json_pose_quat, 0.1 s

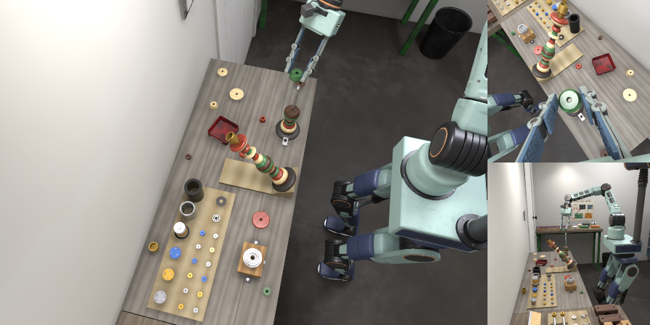R 432 -212 310, 20 48 -85, 92 -39 0, 41. Base. Camera 443 466 1077, 9 -42 -91, -97 -23 1
{"arm": {"position": [0.432, -0.212, 0.310], "rotation": [0.150, -0.803, -0.531, -0.225], "gripper": 0.041}, "base": [0.000, 0.000, 0.000]}

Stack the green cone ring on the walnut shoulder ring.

{"arm": {"position": [0.420, -0.201, 0.295], "rotation": [0.154, -0.800, -0.532, -0.231], "gripper": 0.030}}
